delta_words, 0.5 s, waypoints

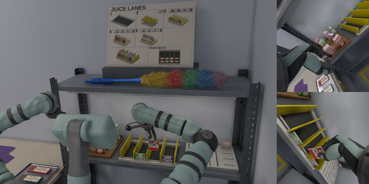R 51 545 966, 28 94 -19, 19 14 97, 0, tips 13 33 104, 19 45 106, 4 46 106. L -350 460 948, 0 100 0, -24 0 -97, 48, tips 12 -9 104, 17 -70 105, 4 -70 105. Base. Camera 648, -1 29 96, 100 4 0

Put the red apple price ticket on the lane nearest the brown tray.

R left 123 down 29 away 4 tipnear 3 cw 3 tipleft 1t501510496i499493497m500497499 L left 1 open 1t500500500i500500500 B500500500
